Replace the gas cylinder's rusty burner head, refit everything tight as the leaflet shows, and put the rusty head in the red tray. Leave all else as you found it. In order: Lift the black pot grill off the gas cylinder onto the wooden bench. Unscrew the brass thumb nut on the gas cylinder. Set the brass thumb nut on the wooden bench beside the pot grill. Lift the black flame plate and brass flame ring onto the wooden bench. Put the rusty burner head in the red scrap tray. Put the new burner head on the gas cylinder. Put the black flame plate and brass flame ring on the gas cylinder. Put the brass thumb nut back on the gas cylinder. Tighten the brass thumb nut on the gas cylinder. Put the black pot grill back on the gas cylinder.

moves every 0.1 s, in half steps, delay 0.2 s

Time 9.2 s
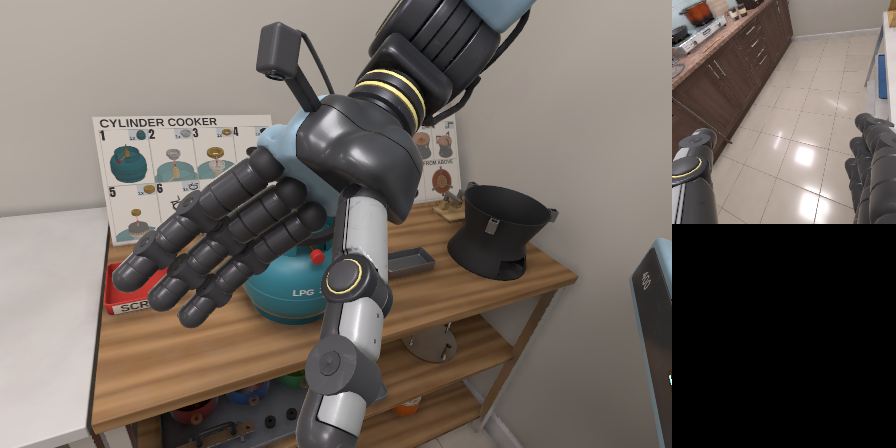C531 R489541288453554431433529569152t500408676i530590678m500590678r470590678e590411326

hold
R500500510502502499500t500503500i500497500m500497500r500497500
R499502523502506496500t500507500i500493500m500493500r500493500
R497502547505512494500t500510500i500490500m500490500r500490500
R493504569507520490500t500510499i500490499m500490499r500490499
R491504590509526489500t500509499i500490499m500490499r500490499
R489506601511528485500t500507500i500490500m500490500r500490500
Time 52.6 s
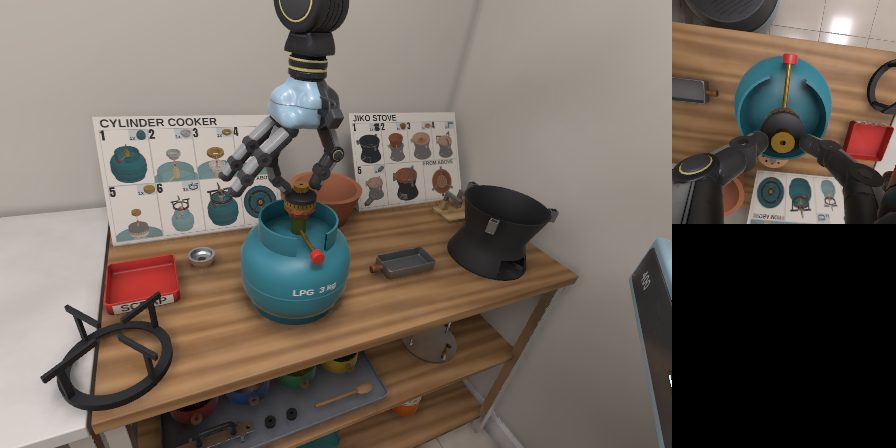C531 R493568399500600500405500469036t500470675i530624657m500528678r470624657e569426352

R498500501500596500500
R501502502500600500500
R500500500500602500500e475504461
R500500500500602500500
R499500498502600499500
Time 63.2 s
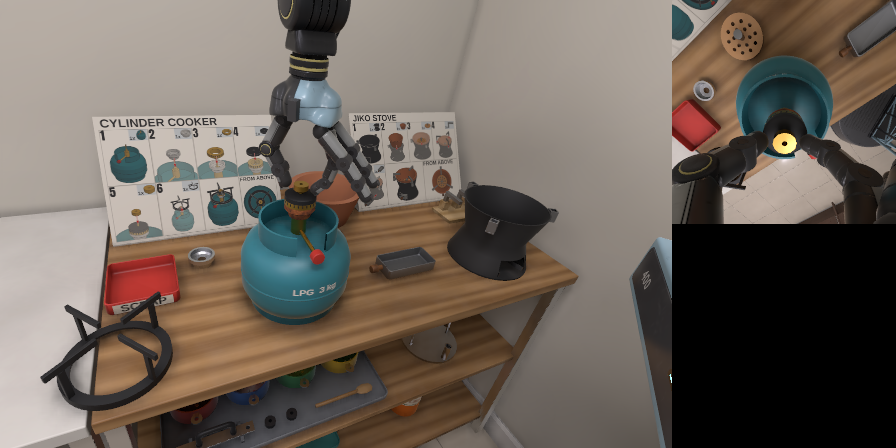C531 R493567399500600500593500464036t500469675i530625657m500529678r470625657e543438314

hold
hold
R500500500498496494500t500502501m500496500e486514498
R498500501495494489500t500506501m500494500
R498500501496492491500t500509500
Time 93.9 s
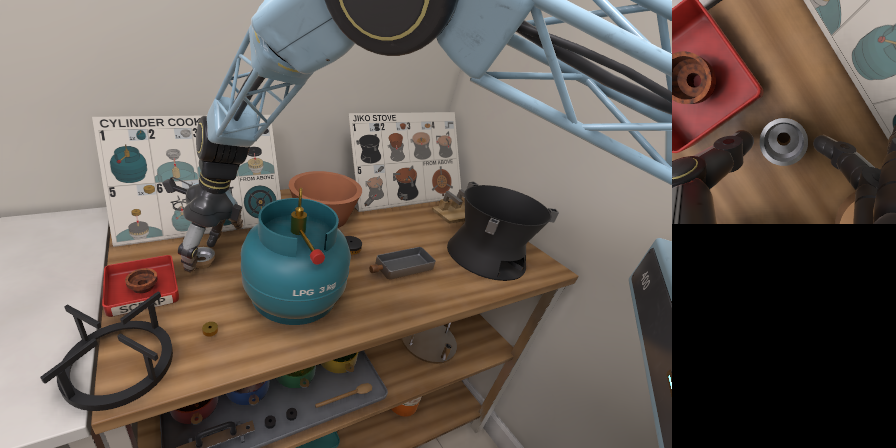C531 R438627418477597505520500598070t500452676i530622659m500546678r470624657e515490345

hold
Rt500502500i500503497m500498500
Rt500506500m500495500
Rt500509500m500491500
Rt500511500i500503497m500489500
Rt500504500i500502498m500494500r500499501
Rt500510498i500499500m500485496r500494505
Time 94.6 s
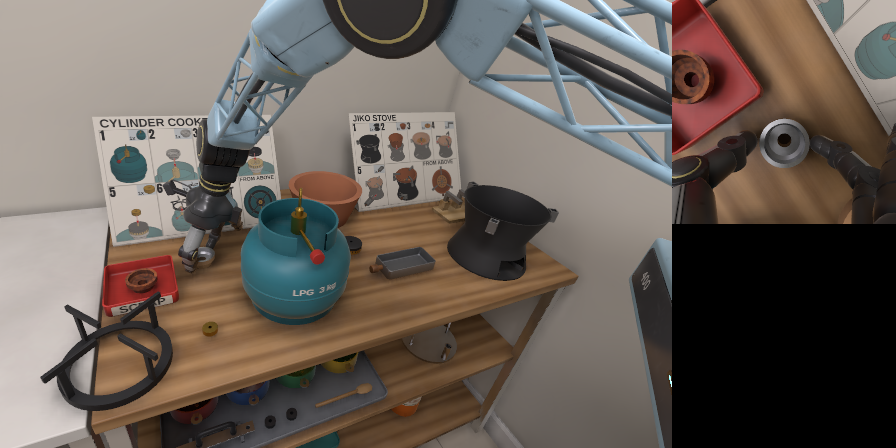C531 R438628418477597505520500598054t500460676i530621660m500537678r470624657e515490345

Rt500518495i500497502m500472491r500493506
Rt500522494i500495504m500467489r500492506
R501496502i500495504r500492506
R501484502t500524494i500496503m500466489r500492506
R501464502i500497502r500492505
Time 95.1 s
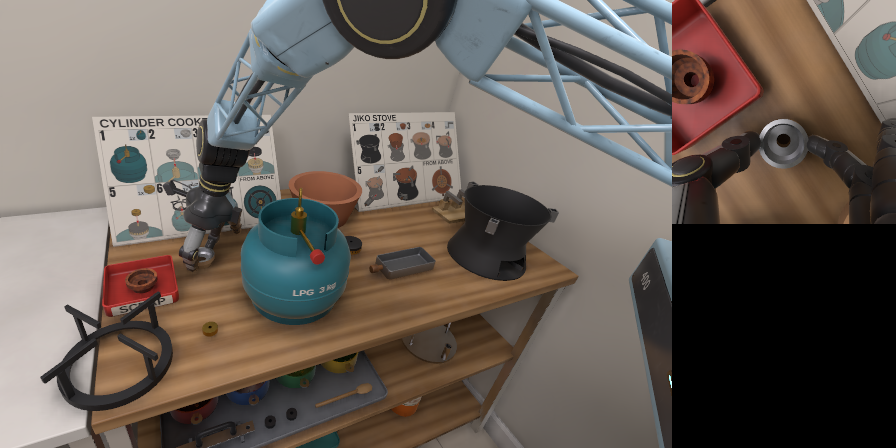C531 R438627418477597505520500598051t500461675i530612667m500535677r470615664e515490345

R505438497r500492505
R514416495i500498501m500465488r500492505
R526402491500504500500i500498501r500492505e524426468
R535396490500508500500i500497502r500492505e529420462
R540394486500508500500i500496502r500494503e535416460
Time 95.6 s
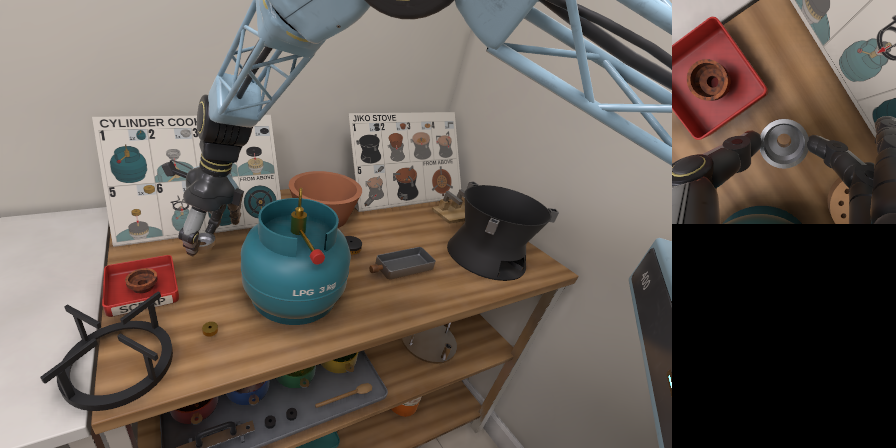C531 R442609417476597505522500598050t500462675i530607670m500536677r470602673e519477341

R544394486499508498500e539420462
R544394486499508498500e541422461
R546396485499508498500i500496502r500498501e542426460
R546396485500508497500
R547398486500508497500i500495502r500498501
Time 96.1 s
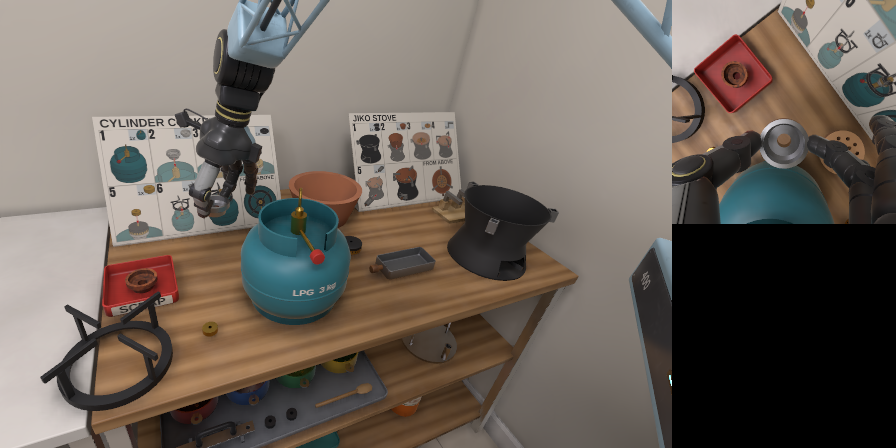C531 R451584413476597507528500596050t500462675i530603673m500536677r470597676e529456331

R552402483499508498500
R562408480499508498500i500496501
R579424476499510498500i500496502
R590444468500510497500
R600466465500508497500e568442461
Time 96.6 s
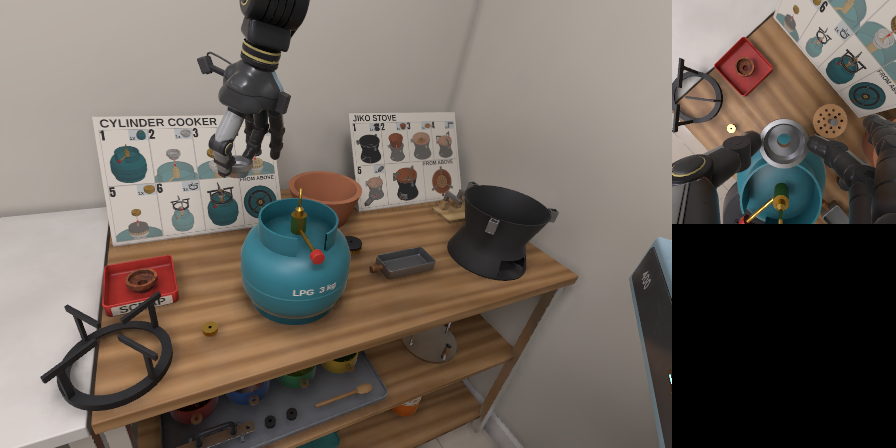C531 R469560407476597509537500593050t500462675i530596676m500536677r470595676e544438321

R604482467500508497500e566448465
R598498469499508498500e559456475
R582510473499508498500
R552524483
R523530491
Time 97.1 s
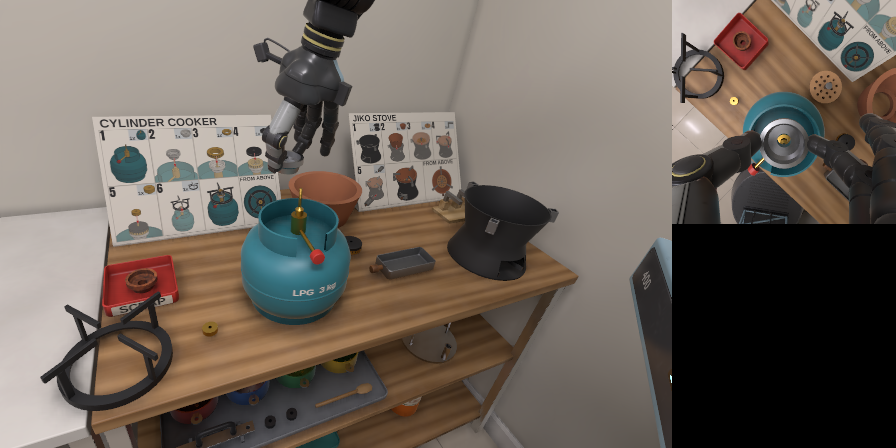C531 R492558399477597511543500590050t500462675i530594677m500536677r470595676e561425314

R506522498
hold
R503498500499500498500
hold
hold
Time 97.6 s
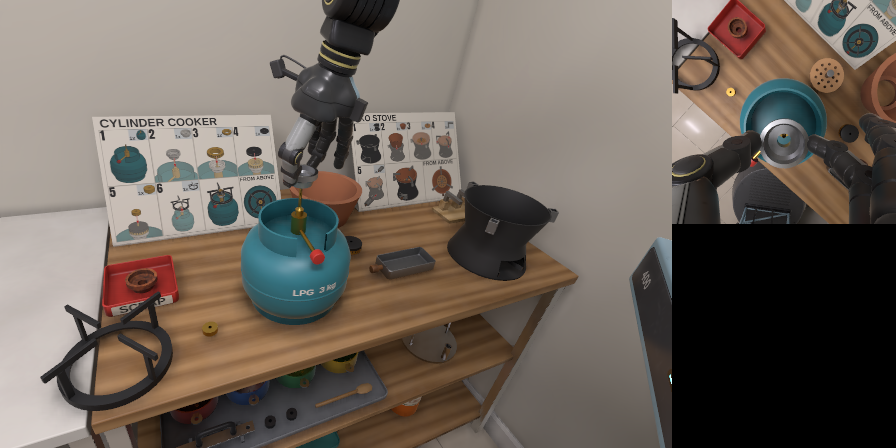C531 R494561399478597510543500590050t500462675i530594677m500536677r470595676e560425315

R498514501
R497528502
R497544502
R499548498
R502542499
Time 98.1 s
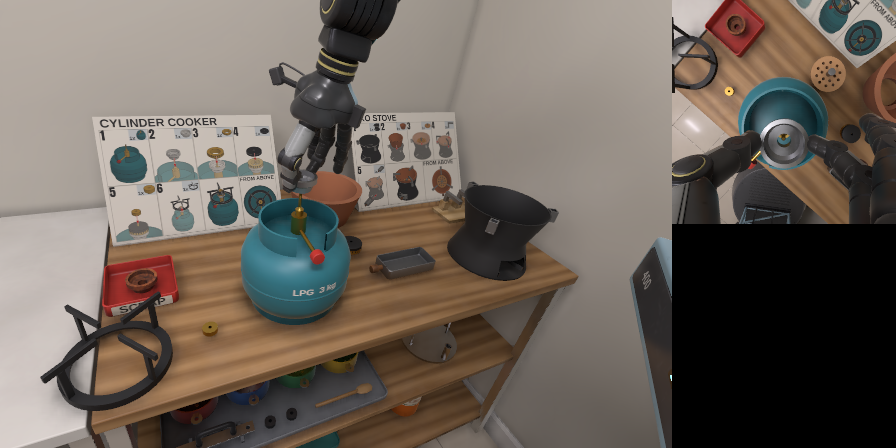C531 R493566399478597510543500590050t500462675i530594677m500536677r470595676e557427316

R502532499
R501526502
R500524500
R499522498
R500518500
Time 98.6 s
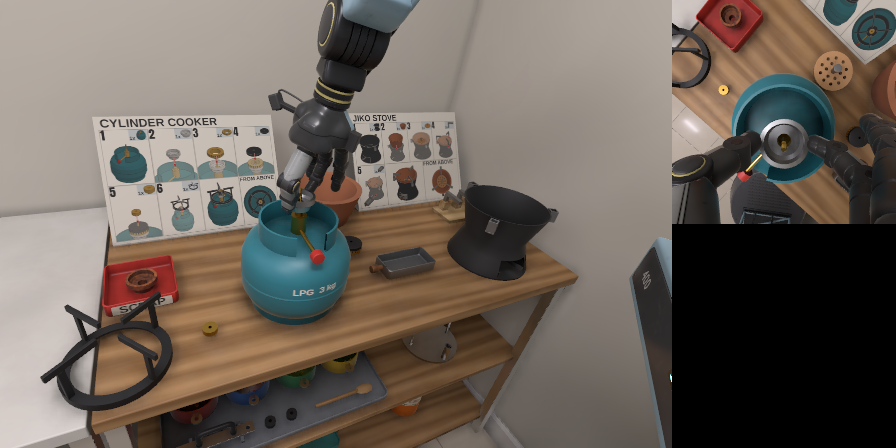C531 R493575399478597510543500590050t500462675i530594677m500536677r470595676e553430320

R500510500
R500504500
hold
hold
hold
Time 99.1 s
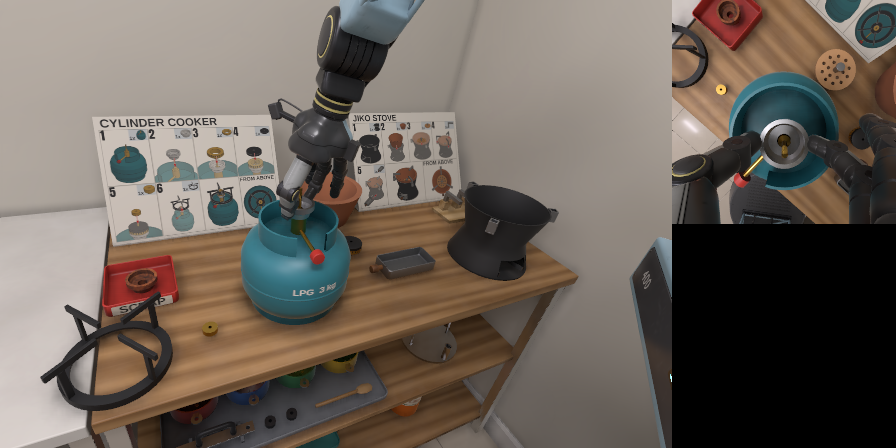C531 R493578399478597510543500590050t500462675i530594677m500536677r470595676e552431321

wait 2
R500502500500498500500t500512498m500481496
R500502500500496500500t500499500m500499500
R500502500500496500500m500501500
R500502500
Rt500499500
Rm500501500
Rt500495500i500502499m500504500r500502499
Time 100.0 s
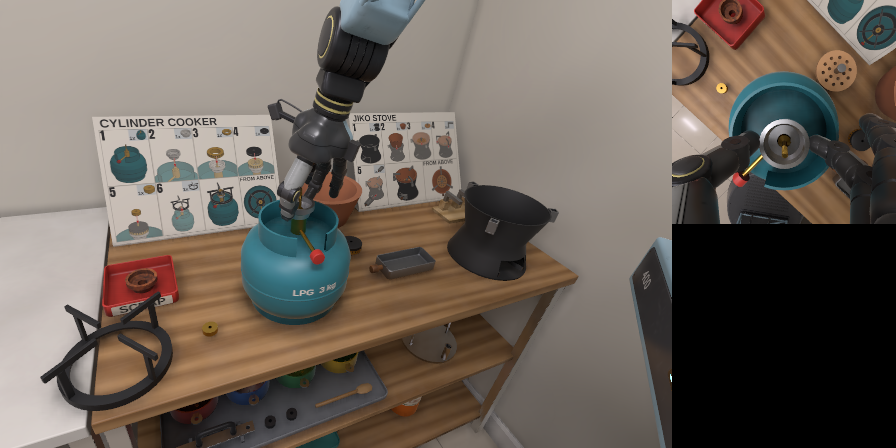C531 R493578399478597510541500591056t500460676i530594677m500539678r470595676e552431321

Rt500491500i500516491m500509500r500515491
Ri500519489m500507500r500517490
R500492500t500495500i500519488r500519488
R500478500i500516489r500516489
R501454502i500511492r500512491
R502428503i500507494r500507494e533476474
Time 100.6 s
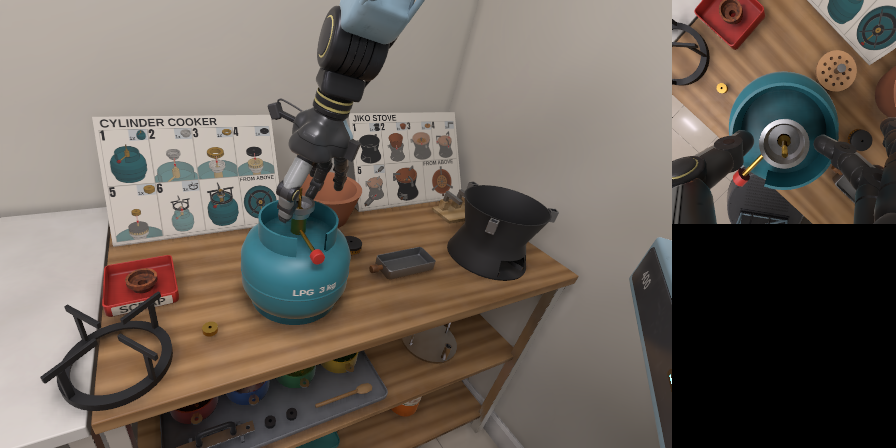C531 R493576399478597510541500591071t500452676i530617663m500546678r470617663e553430321

R515424521501502502500e536474482
R536442550501504502500i500503497r500502498
R556468578503506500500r500504496
R564484592504506502500
R568492592502508503500i500505496
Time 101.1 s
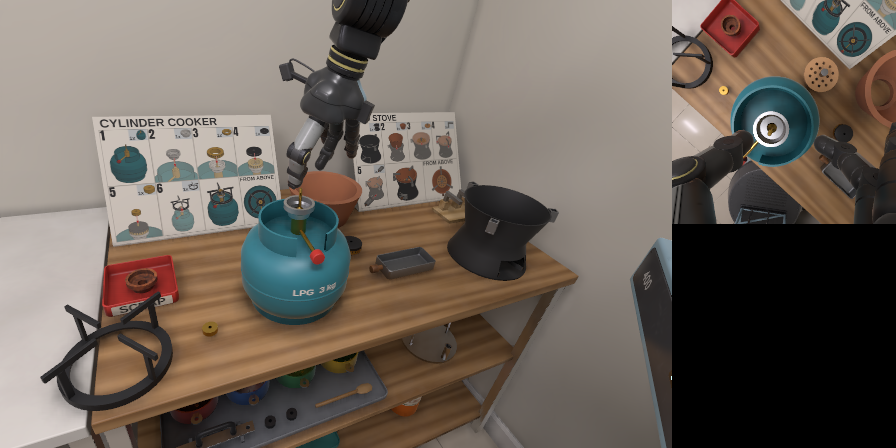C531 R501561410477597512544499590071t500452676i530621660m500546678r470622660e561424320

R568496592502508503500
R566506593505508504500i500503497r500505496
R565520591505510504500i500500499e498510556
R561540582505510504500r500503497e489518560
R551564572505510504500
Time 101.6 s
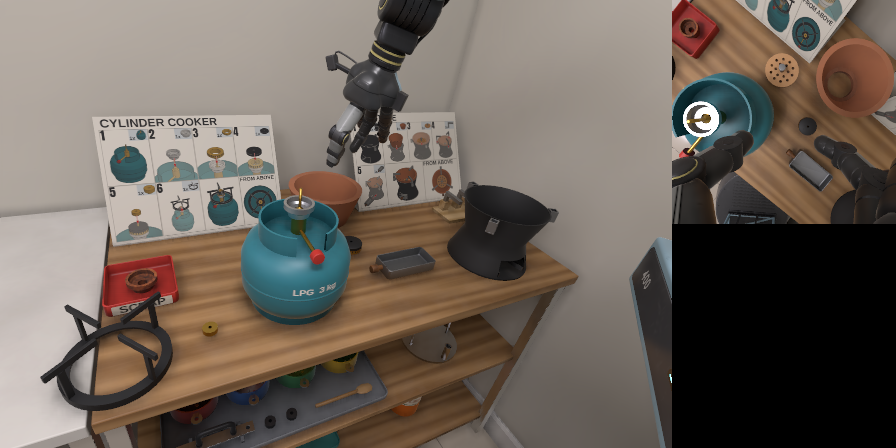C531 R517562431475596516549498587071t500452676i530625657m500546678r470625657e564424335

R538586554506510505500i500501500r500499501
R527600535506512505500
R514608517505510504500
R507614503505508504500e484542573
R502608499505508504500
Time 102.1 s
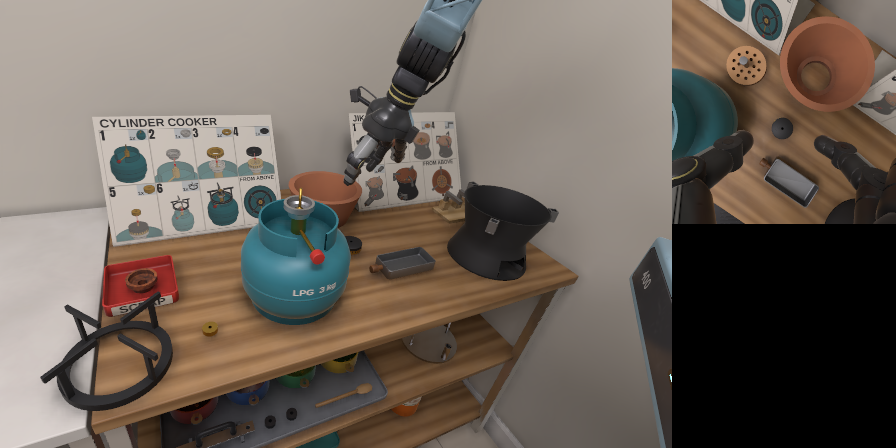C531 R526587444473594522557497582071t500452676i530625657m500546678r470625657e560432353

R500594497505508504500
R499584496502506503500
R501584494502506503500e457556533
R500584497502506503500e431570510
R498574497e431568500
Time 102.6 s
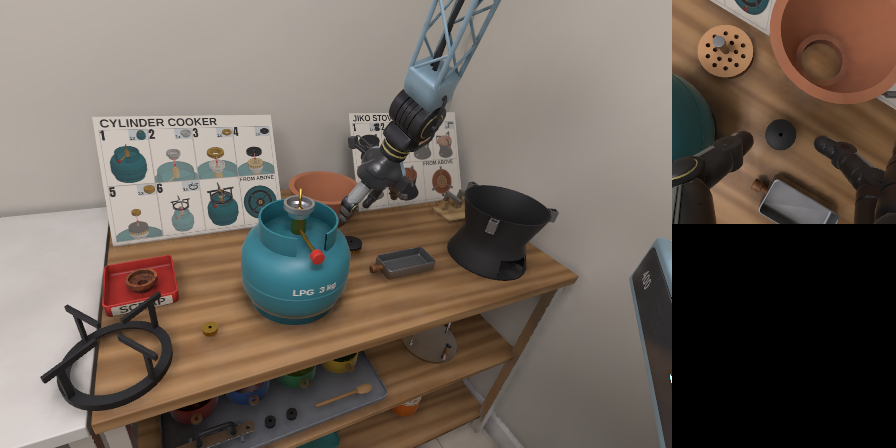C531 R527610444473593526562496578071t500452676i530625657m500546678r470624657e555444369

R500556500e451552501
R500534500e470532499
Re484514499
hold
hold
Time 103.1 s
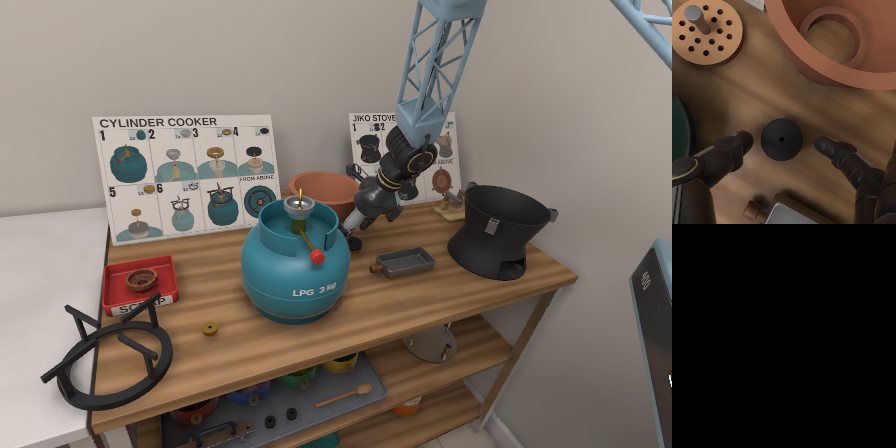C531 R526621444472592527563496578071t500452676i530625657m500546678r470624657e545455370

hold
R500510500
R500520500
R500532500
R500534500
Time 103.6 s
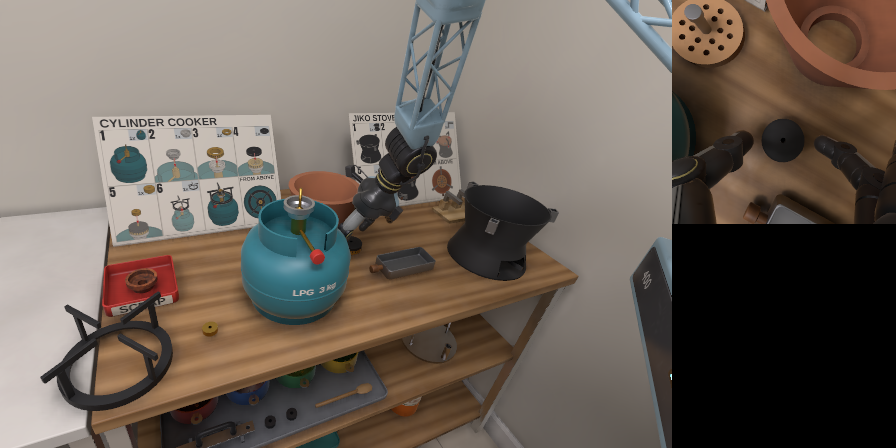C531 R526623444472592527563496578071t500452676i530625657m500546678r470624657e543457370

R502532499503502500500
R500524500
R499514498
hold
R501502502500500500500
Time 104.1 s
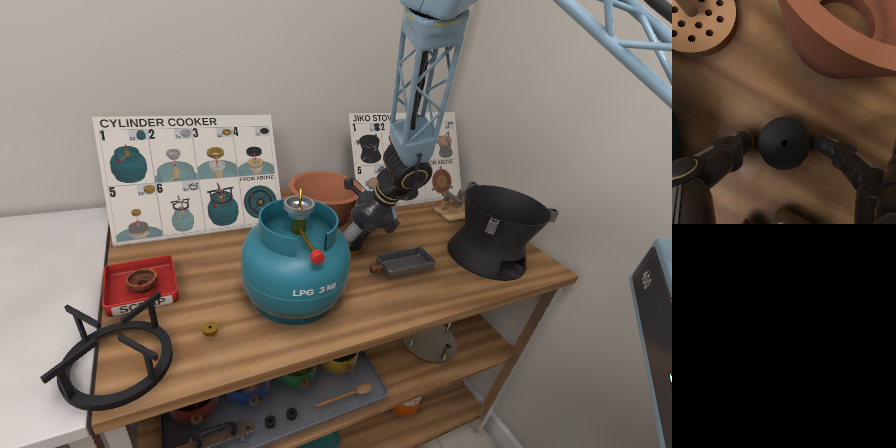C531 R526629444472592528564495577071t500452675i530625657m500546678r470624657e537464369

hold
hold
Rt500502500m500499500
Rt500505500m500495500
Rt500509500m500492500
Rt500512500m500489500
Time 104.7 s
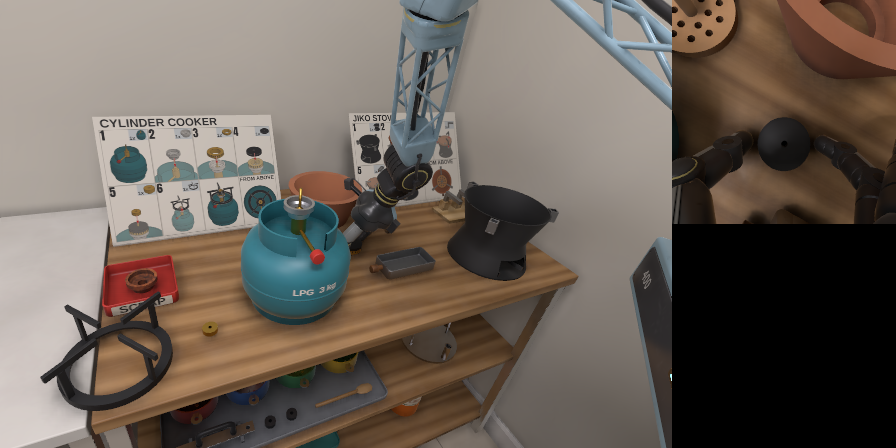C531 R526629444472592528563496577071t500452675i530625657m500546678r470624657e538464370

Rt500502500m500498500
Rt500505500i500498502m500493499r500497502
Rt500508498i500494505m500486497r500494505
Rt500512498i500491508m500481496r500493506
R500500500i500492507m500484496r500492506
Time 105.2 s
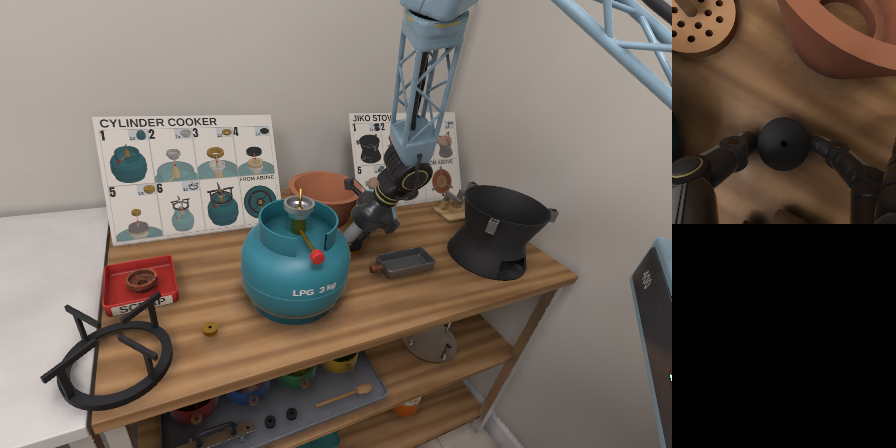C531 R526629444472592528563496577054t500459675i530621660m500536677r470620660e538464370

R500486500t500514498i500492506m500482496r500492506
R500468500i500492506r500492506
R499440498r500492505
R498418497i500498501m500481495r500492505
R497398495500498500500r500492505
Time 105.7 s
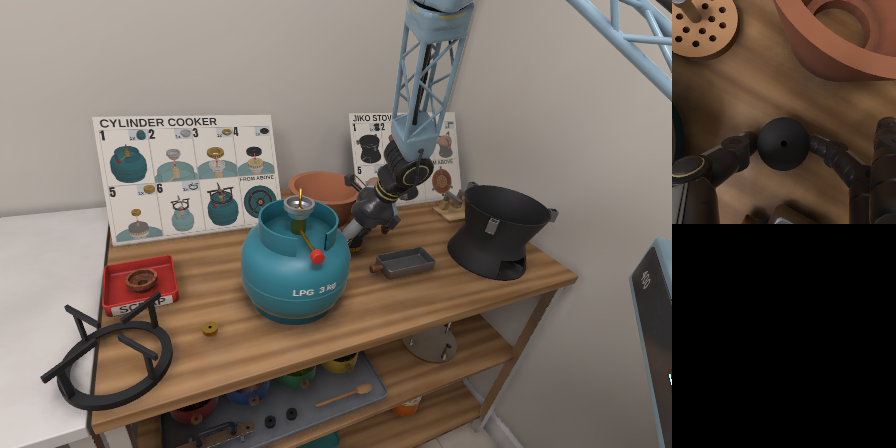C531 R526621444472592528564495577053t500461676i530609670m500536678r470608670e541458369

R495390493r500492505
R494388492500496500500t500513497i500497502e585410474
R493390490i500495503e566424455
R492390489e545436436
R492388489499498498500e530446422
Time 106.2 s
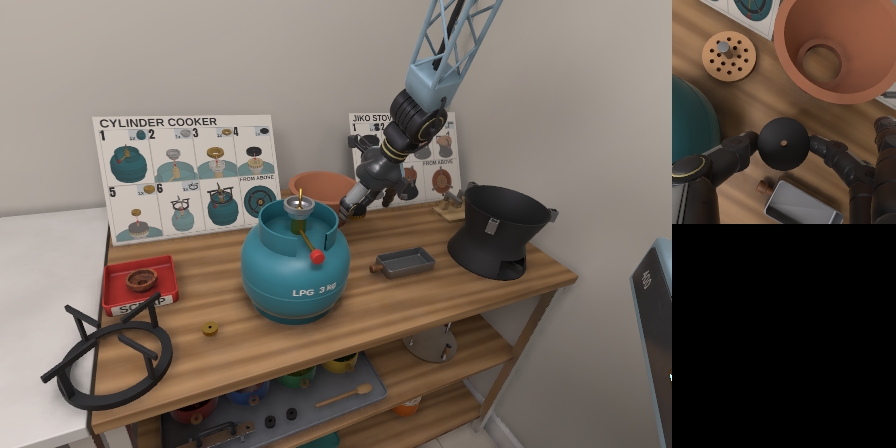C531 R525597442471592528562495578053t500461676i530605672m500536678r470599675e560436362

R487390482499496498500e523454415
R481394474i500498501
R471402459500496500500e536458423
R460412445e551456437
R453432431e552462448
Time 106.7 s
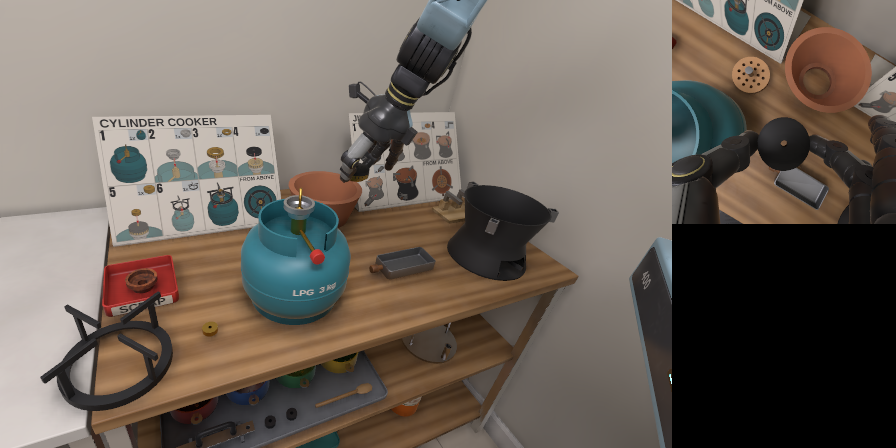C531 R519568434471592527560496580053t500461676i530602674m500536678r470599675e568423341

R443450420499498498500i500498501e541472454
R437470412499496498500e523482456
R434482412500496500500e504492450
R435490409500496500500
R435496409
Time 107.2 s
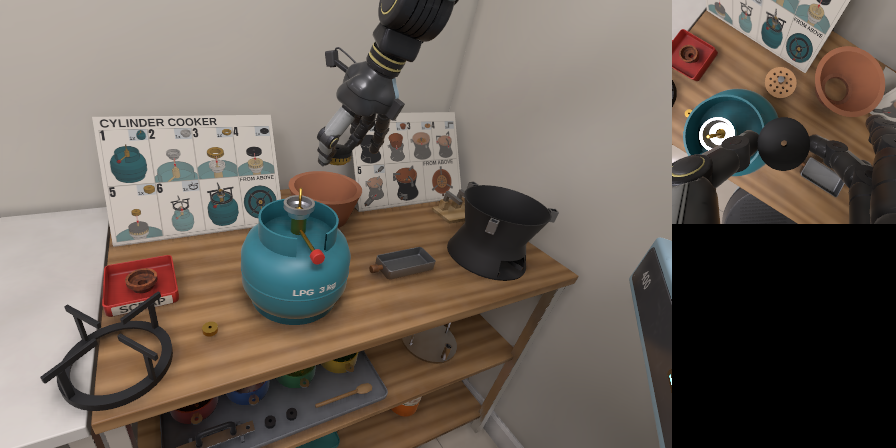C531 R505559414470592526558495581053t500461676i530600674m500536678r470599675e576417328

R446514421500498500500
R460536440500498500500
R478544469
R491538487
R502520499
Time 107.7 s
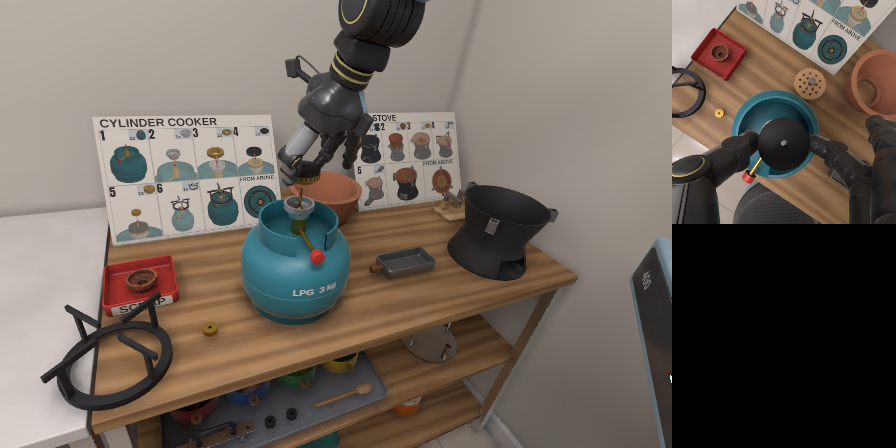C531 R494564399471592526557495582053t500461676i530600675m500536678r470599675e569419319

R503506500
hold
hold
R502502499
R503504500
R503506500
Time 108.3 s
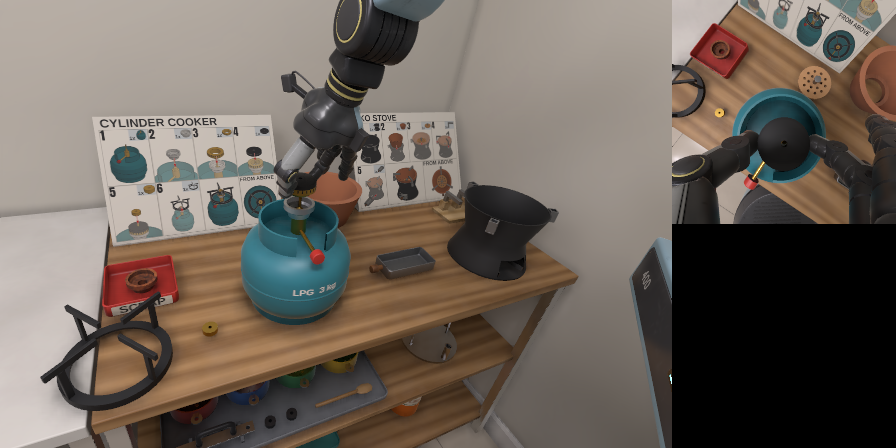C531 R494567398470592526557495582053t500461676i530600675m500536678r470599675e568420321

R501506502
R503510500
R502510499
R502512499
R500512500
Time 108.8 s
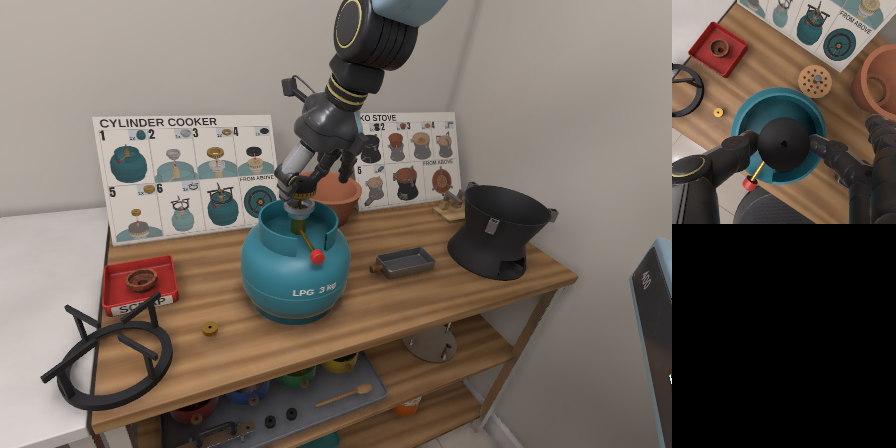C531 R494569399470592526557495582053t500461676i530600675m500536678r470599675e567421322

R500514500
R500514500
R500514500
R500514500
hold
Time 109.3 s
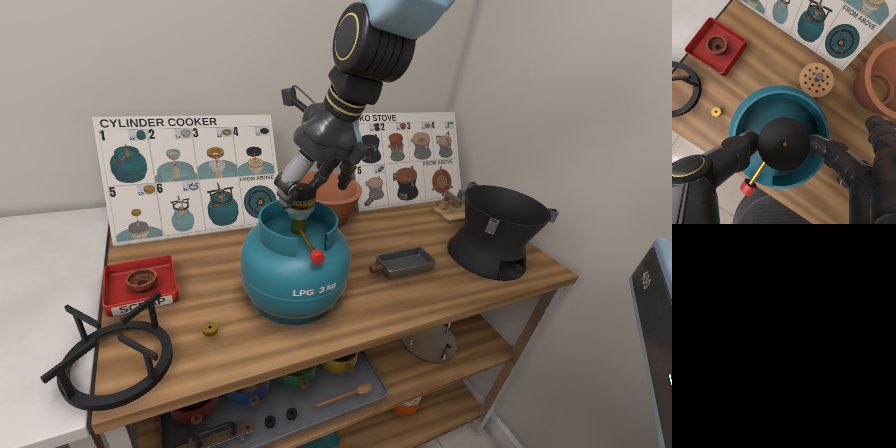C531 R494573398470592526557495582053t500461676i530600675m500536678r470599675e565422325

hold
hold
hold
R503500500
hold
hold
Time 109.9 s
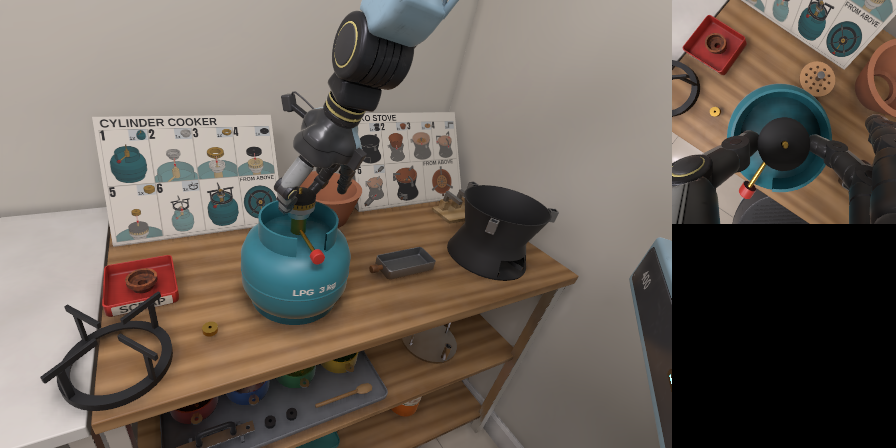C531 R494575398470592526557495582052t500461676i530600675m500536678r470599675e565422326

hold
R500502500500498500500t500506499m500490498
R501502502500496500500t500499500m500499500
Rm500501500
R500500500
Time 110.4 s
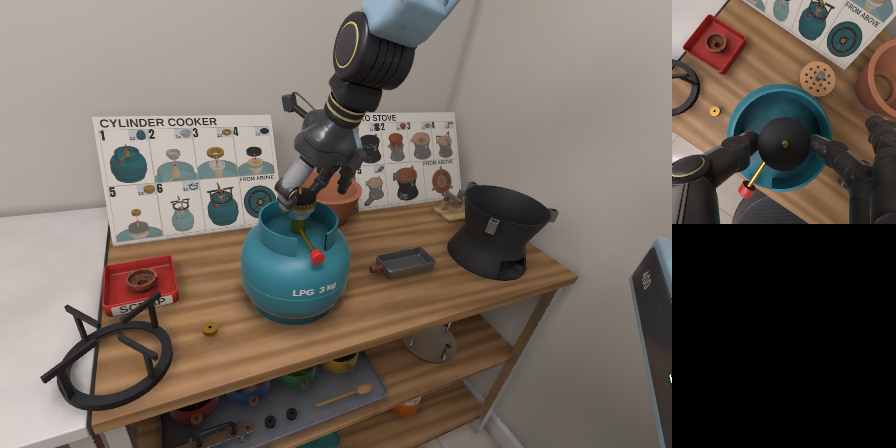C531 R494575399470592525555495583055t500459676i530600675m500537678r470599675e566422327

Rt500500499m500501500
R500500500t500499500m500501500
Rt500495500i500502499m500505500r500502499
Rt500491500i500513492m500508500r500513492
Rt500493500i500515491r500515491
Rt500496500i500514490m500504500r500514491
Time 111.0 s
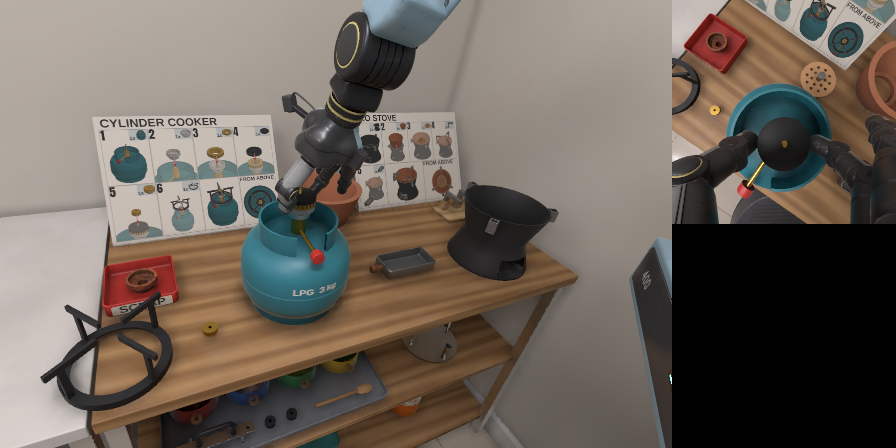C531 R494575399470592525555495583064t500455676i530603673m500542678r470602673e566422327

R500498500t500502500i500515488m500498500r500516488
R500484500t500507500i500511491m500493500
R499468498500498500500t500510500m500490500
R487448489499494498500t500512500m500489500
R472440478498492497500t500512500m500488500
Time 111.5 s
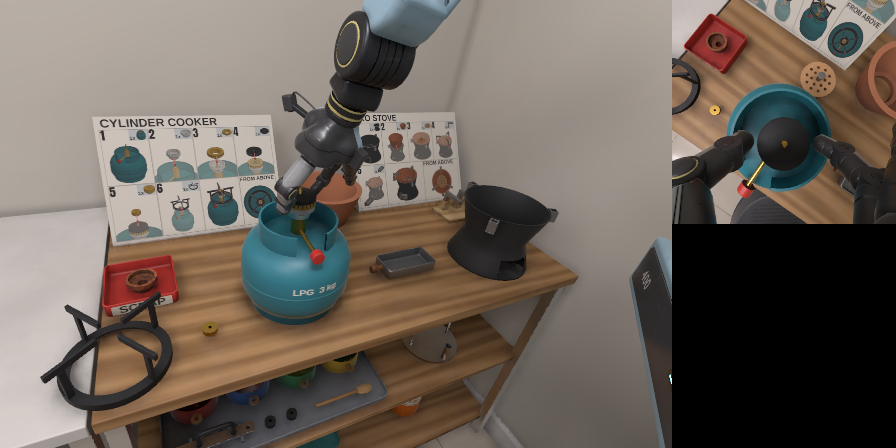C531 R494573399470592525555495583064t500455676i530624658m500542678r470622659e567421325

R444454456499484491500t500501500m500497500
R423476437499476488500t500505499i500498502m500491498r500499500
R412494428498472487500t500502500i500499500m500498500r500501499
R412498428495472486500t500504500m500498500r500502498
R414508429495468486500t500501500m500499500
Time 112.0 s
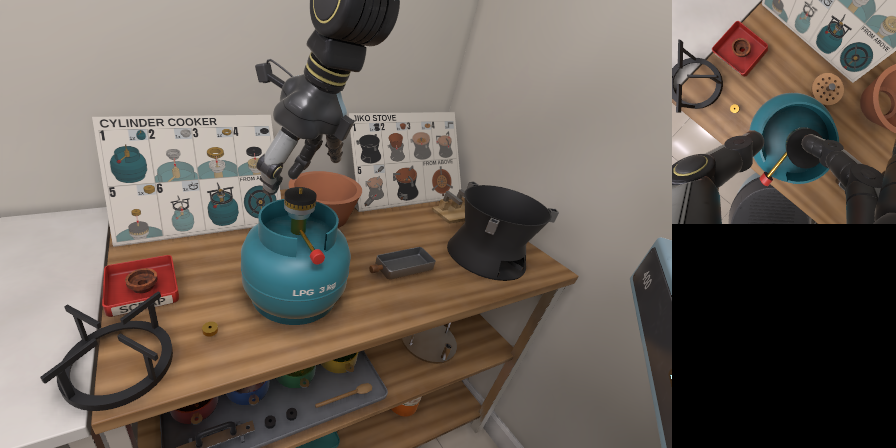C531 R482562388472594520543493590041t500465675i530624658m500529677r470621660e564422315

R417522432497466485500t500505499i500501499m500491498r500501499
R428546444497466485500t500502500i500505495m500500501r500503497
R443566455497466485500t500504500i500505496m500496500r500503497
R462588471495466486500t500500501i500503497m500505501r500505496
R476604483495466486500i500503497e432564529
